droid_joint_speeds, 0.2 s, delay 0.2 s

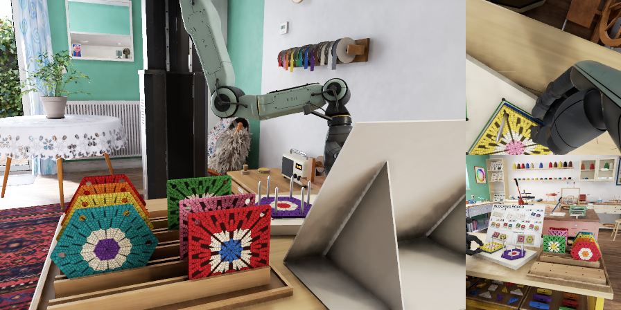R joints -36 14 90 -17 -90 -118, 576 212 63, 77 -36 -53, -44 29 -85, 11, tips 19 41 148, 31 71 151, 8 71 149, -13 50 70. Torso joints 701. Camera 1164 -453 304, -85 48 -20, 49 87 2

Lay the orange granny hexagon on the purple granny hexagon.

[0.00, 0.00, 0.01, 0.00, 0.00, 0.00, 0.90, 0.000, 0.000, 0.000, 0.000, 0.000, 0.000, 0.000, 0.000, 0.000, 0.000, -0.002, 0.009, 0.000]
